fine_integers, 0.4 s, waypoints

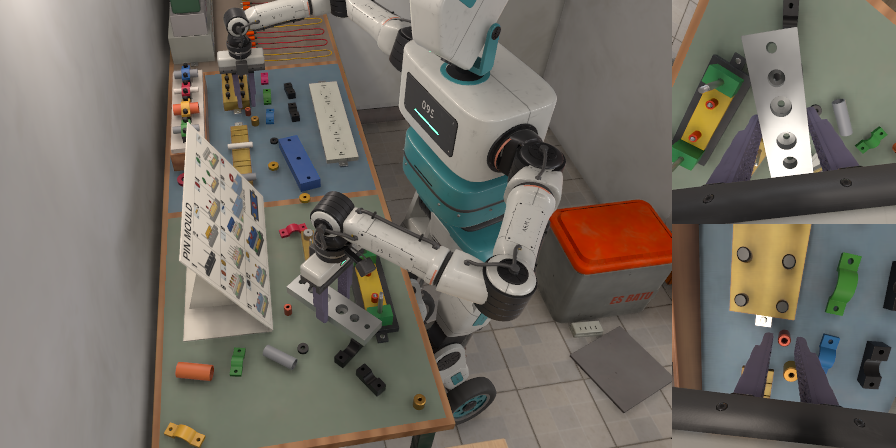R 377 -613 47, 0 0 -100, -97 26 0, 28. L 473 226 129, 0 0 -100, 90 44 0, 56. Base. Camera 761 867 1110, -29 -62 -73, -91 42 0
37721,-61328,4715,19084,-24924,18,2832,47307,22591,12912,16681,26598,51,5593,0,0,0

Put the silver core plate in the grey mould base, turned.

37689,-61335,4734,19087,-24931,29,2832,38597,17458,15744,22175,22213,22,4562,-14,-2,1
